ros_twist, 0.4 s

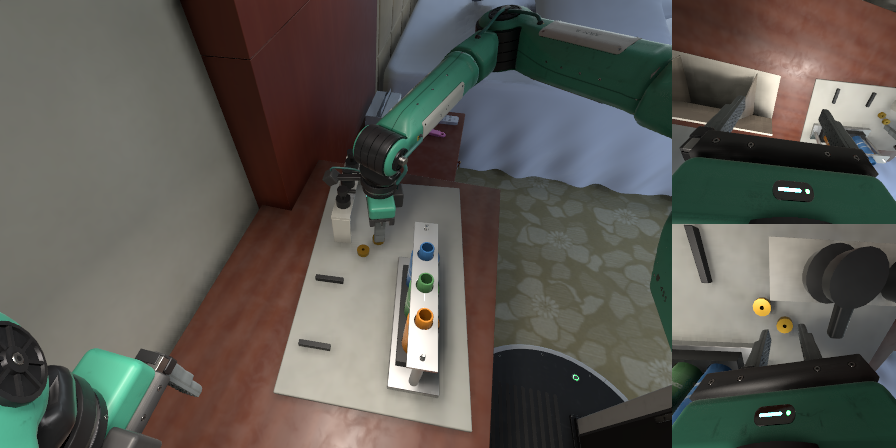R 540 -218 842, 0 1 -100, 29 -96 -1, 40. L 663 252 1062, 0 0 -100, 0 -100 0, 110. Camera 472 227 1414, 22 -59 -78, -96 -26 -7

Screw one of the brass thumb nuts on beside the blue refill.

right_twist: {linear: {x: -0.002, y: 0.001, z: -0.079}, angular: {x: 0.00, y: 0.00, z: -0.09}}
right_gripper: {position: 0.040}
left_twist: {linear: {x: -0.001, y: 0.000, z: 0.000}, angular: {x: 0.00, y: 0.00, z: 0.00}}
left_gripper: {position: 0.110}
